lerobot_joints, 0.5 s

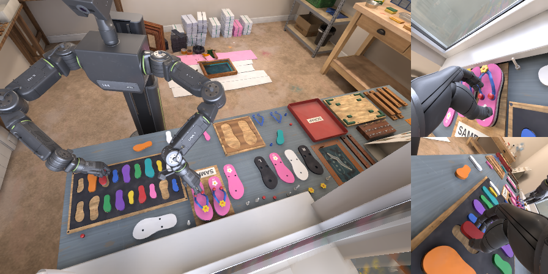R joints 83 30 -110 86 123 -46 -78, 484 -37 796, 9 3 -100, -38 93 -1, 23, tips 13 22 105, 20 57 105, 5 57 105, -9 35 51, -18 34 47. L joints 94 58 -117 98 51 -77 112, 540 393 842, 0 0 -100, -48 -88 0, 42, tips 12 -12 105, 20 -67 106, 6 -67 105, -8 -34 56, -18 -33 50. Torso joints 676. Base. Camera 860 432 1678, -59 1 -81, -6 100 5
{"right_j1.pos": 83.3, "right_j2.pos": 29.6, "right_j3.pos": -110.0, "right_j4.pos": 85.7, "right_j5.pos": 123.2, "right_j6.pos": -45.6, "right_j7.pos": -77.8, "right_grip.pos": 28, "right_thumb_x.pos": 13.0, "right_thumb_y.pos": 21.9, "right_thumb_z.pos": 104.8, "right_index_x.pos": 20.1, "right_index_y.pos": 57.1, "right_index_z.pos": 105.2, "right_middle_x.pos": 5.4, "right_middle_y.pos": 56.9, "right_middle_z.pos": 105.1, "right_ring_x.pos": -8.7, "right_ring_y.pos": 34.5, "right_ring_z.pos": 51.5, "right_little_x.pos": -18.0, "right_little_y.pos": 33.7, "right_little_z.pos": 46.7, "left_j1.pos": 94.3, "left_j2.pos": 58.5, "left_j3.pos": -117.0, "left_j4.pos": 97.8, "left_j5.pos": 51.4, "left_j6.pos": -77.3, "left_j7.pos": 112.3, "left_grip.pos": 53, "left_thumb_x.pos": 12.4, "left_thumb_y.pos": -11.7, "left_thumb_z.pos": 104.7, "left_index_x.pos": 20.1, "left_index_y.pos": -67.0, "left_index_z.pos": 105.7, "left_middle_x.pos": 5.7, "left_middle_y.pos": -66.6, "left_middle_z.pos": 105.4, "left_ring_x.pos": -8.3, "left_ring_y.pos": -34.0, "left_ring_z.pos": 55.7, "left_little_x.pos": -18.3, "left_little_y.pos": -32.9, "left_little_z.pos": 49.7, "t1.pos": 676.0, "forward.pos": 0.0, "left.pos": 0.0, "turn_left.pos": 0.0}

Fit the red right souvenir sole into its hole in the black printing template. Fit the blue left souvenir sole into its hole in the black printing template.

{"right_j1.pos": 80.8, "right_j2.pos": 28.8, "right_j3.pos": -110.0, "right_j4.pos": 83.3, "right_j5.pos": 122.8, "right_j6.pos": -44.7, "right_j7.pos": -79.4, "right_grip.pos": 10, "right_thumb_x.pos": 13.1, "right_thumb_y.pos": 25.5, "right_thumb_z.pos": 103.8, "right_index_x.pos": 19.9, "right_index_y.pos": 55.6, "right_index_z.pos": 104.8, "right_middle_x.pos": 5.3, "right_middle_y.pos": 55.6, "right_middle_z.pos": 104.7, "right_ring_x.pos": -8.8, "right_ring_y.pos": 34.7, "right_ring_z.pos": 51.3, "right_little_x.pos": -17.6, "right_little_y.pos": 33.2, "right_little_z.pos": 47.1, "left_j1.pos": 98.8, "left_j2.pos": 58.9, "left_j3.pos": -119.2, "left_j4.pos": 99.1, "left_j5.pos": 53.7, "left_j6.pos": -78.2, "left_j7.pos": 111.3, "left_grip.pos": 53, "left_thumb_x.pos": 12.4, "left_thumb_y.pos": -11.3, "left_thumb_z.pos": 104.7, "left_index_x.pos": 20.0, "left_index_y.pos": -67.0, "left_index_z.pos": 105.7, "left_middle_x.pos": 5.7, "left_middle_y.pos": -66.7, "left_middle_z.pos": 105.4, "left_ring_x.pos": -8.3, "left_ring_y.pos": -34.0, "left_ring_z.pos": 55.8, "left_little_x.pos": -18.2, "left_little_y.pos": -32.8, "left_little_z.pos": 49.7, "t1.pos": 674.7, "forward.pos": -0.1, "left.pos": 0.2, "turn_left.pos": 0.0}
